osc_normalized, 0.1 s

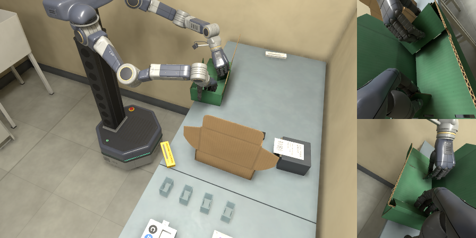R 627 -123 937, 0 -2 -100, 11 99 -2, 58, tips 15 9 124, 21 83 125, 4 82 124, -13 82 121, -28 86 109. L 657 78 921, 26 16 -95, -49 87 1, 0, tips 15 -43 123, 20 -55 126, 5 -52 124, -12 -49 120, -24 -49 108. Base. Camera 880 -1022 1783, -26 61 -74, 92 40 0

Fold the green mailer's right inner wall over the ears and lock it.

[-0.003, 0.000, 0.002, -0.006, -0.002, 0.000, -0.15, 0.000, 0.000, 0.000, 0.000, 0.000, 0.000, 0.000, 0.000, 0.000, 0.000, 0.000, 0.000, 0.000, 0.000, 0.000, 0.000, 0.000, 0.000, 0.000, 0.000, 0.000, 1.00, 0.000, 0.000, 0.000, 0.000, 0.000, 0.000, 0.000, 0.000, 0.000, 0.000, 0.000, 0.000, 0.000, 0.000, 0.000, 0.000, 0.000, 0.000]
